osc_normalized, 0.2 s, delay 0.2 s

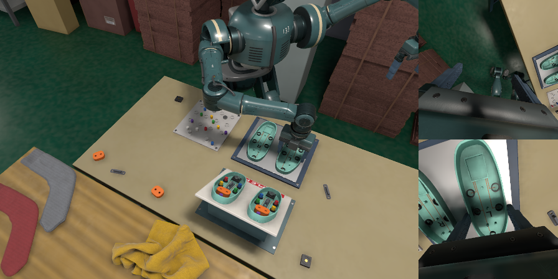R 529 -67 34, 0 0 -100, 73 68 0, 79. L 471 342 271, -1 -1 -100, 0 -100 1, 110. Base. Camera 1048 -539 897, -61 18 -77, 29 96 -1

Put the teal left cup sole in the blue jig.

[0.000, 0.000, 0.000, 0.000, 0.000, 0.000, -0.67, 0.000, 0.000, 0.000, 0.000, 0.000, 0.000, -1.00, 0.000, 0.000, 0.000]
